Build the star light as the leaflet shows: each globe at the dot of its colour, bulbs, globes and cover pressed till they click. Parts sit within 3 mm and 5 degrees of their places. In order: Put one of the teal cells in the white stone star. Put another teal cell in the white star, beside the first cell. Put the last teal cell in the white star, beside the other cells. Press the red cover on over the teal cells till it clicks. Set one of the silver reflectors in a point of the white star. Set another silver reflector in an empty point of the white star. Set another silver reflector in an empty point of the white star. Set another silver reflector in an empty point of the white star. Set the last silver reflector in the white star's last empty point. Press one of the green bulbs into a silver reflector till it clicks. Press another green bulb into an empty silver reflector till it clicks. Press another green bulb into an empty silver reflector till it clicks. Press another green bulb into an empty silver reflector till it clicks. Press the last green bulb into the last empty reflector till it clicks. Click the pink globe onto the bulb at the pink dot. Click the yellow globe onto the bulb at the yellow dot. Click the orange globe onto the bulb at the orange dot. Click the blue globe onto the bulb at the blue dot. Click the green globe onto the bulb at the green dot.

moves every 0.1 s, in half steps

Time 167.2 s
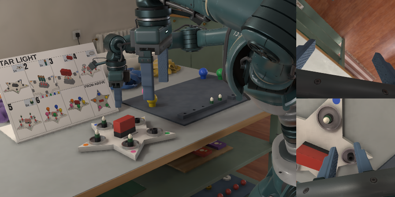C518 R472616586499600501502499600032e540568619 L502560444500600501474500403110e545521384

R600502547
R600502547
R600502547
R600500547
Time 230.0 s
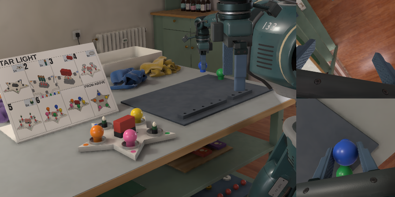C518 R561622727500600499502501600042e603551666 L542560452499600500501500400110e599521404

R459438441497500500500
R445462424497500500500e524492497
R439484413496500499500e513500498
R437496408494500500500e503500500
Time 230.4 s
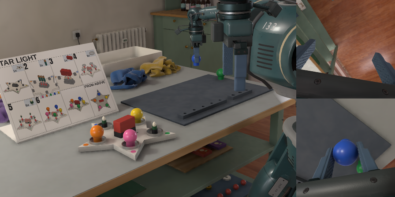C518 R551612712500600498503502600042e608549665 L542560451499600500501500400110e599521405

R436500407e496504502
R433500407496500502500
R434500409
R436502407496500499500
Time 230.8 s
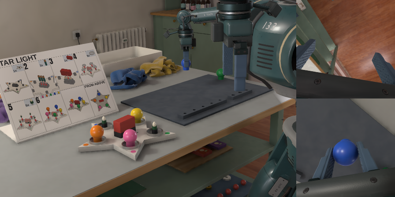C518 R537612692500600496503504600042e606550666 L542560452499600500501500400110e599521404

R436500407496500499500
R434500409496500502500
R434500409496500502500
R434500409
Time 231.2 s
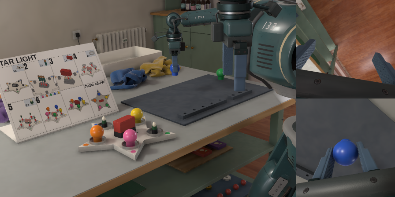C518 R525612675500600494503506600042e597552666 L542560452499600500501500400110e599521404

R436500407497500500500
R436500407497500500500
R436500410497500500500
R436500410496500502500
